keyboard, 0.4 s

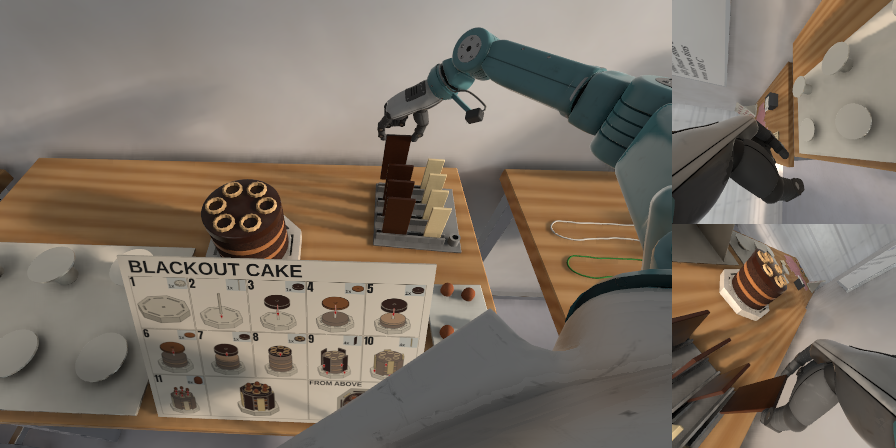R 138 454 599, 2 97 24, -100 0 7, 32, tips 15 14 124, 15 79 125, 7 44 67. L -577 433 96, -34 87 -36, 72 -1 -70, 21, tips 15 -22 124, 16 -72 126, 6 -43 74. Base. Head -31 52. Camera 1485, 0 79 62, 100 0 0

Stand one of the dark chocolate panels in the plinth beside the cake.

R> a66 r9 s10 q21 x15 middle 0 0 -2
